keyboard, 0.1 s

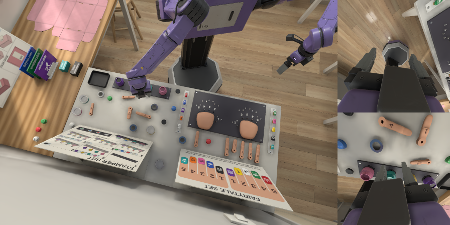R -157 912 372, 0 100 1, -99 0 -16, 44. L 569 819 481, 0 100 0, -85 0 -53, 94. Base. Camera 984, -2 96 29, 100 3 0

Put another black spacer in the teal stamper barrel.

R> d15 f1 s18
